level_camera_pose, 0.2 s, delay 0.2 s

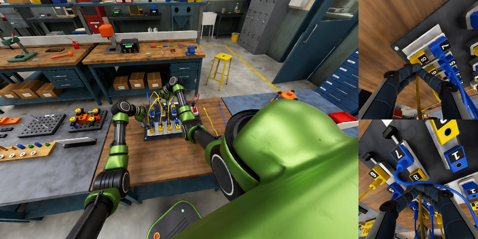R -130 629 683, -20 96 -19, 93 13 -36, 0, tips 0 -5 145, 12 3 146, -12 11 146. L -200 628 505, 28 96 -2, 51 -13 85, 0, tips 0 6 145, 12 -2 147, -12 -8 147. Base. Head -38 48. Camera 734, 0 75 67, 100 0 0
R468657421480596481593513464000t500500500i500500500m500500500 L450657376528596498551487585000t500500500i500500500m500500500 B500500500 E500500

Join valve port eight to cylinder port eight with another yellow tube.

R468665420480596480593512464000t500506498i500496498m500494498 L450665376528596497551488585000t500495498i500504498m500509497 E501500
